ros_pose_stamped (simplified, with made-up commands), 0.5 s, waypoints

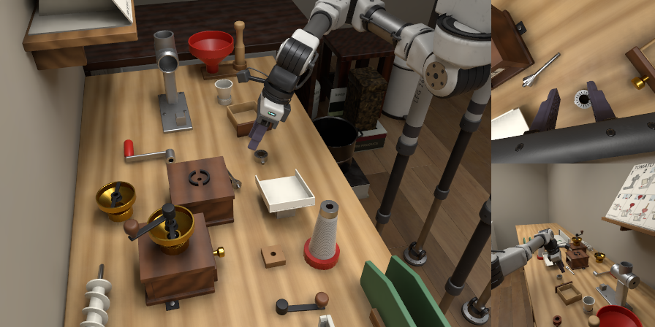R 642 -181 68, 38 -9 -92, -50 -86 -12, 41. Camera 1043 549 714, -35 -67 -66, -89 46 0
pose: {position: {x: 0.6416, y: -0.1809, z: 0.0681}, orientation: {x: -0.943, y: 0.267, z: -0.200, w: 0.007}}
gripper: {position: 0.0410}

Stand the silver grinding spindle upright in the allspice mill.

pose: {position: {x: 0.6780, y: -0.1742, z: 0.0748}, orientation: {x: -0.861, y: 0.499, z: -0.025, w: 0.095}}
gripper: {position: 0.0330}
